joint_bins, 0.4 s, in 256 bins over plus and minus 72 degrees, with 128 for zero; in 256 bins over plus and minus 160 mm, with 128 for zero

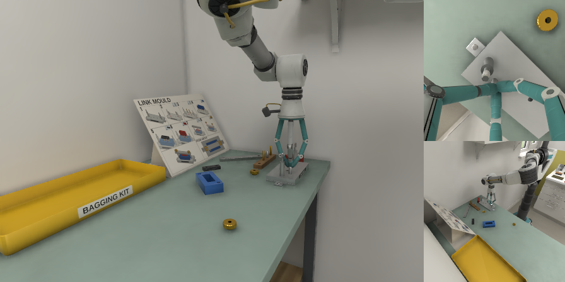R joints 95 47 111 116 -82 -66 -13, -61 -561 53, -1 0 -100, -88 -48 0, 0, tips 0 -1 197, 5 5 200, -5 5 200. Torso joints 443. Base. Camera 626 -147 309, -64 -73 -22, -75 66 -4

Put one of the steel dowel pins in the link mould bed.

130 126 122 131 126 124 129 2 128 115 130 140 135 131 116 135 130 128 128 128 128
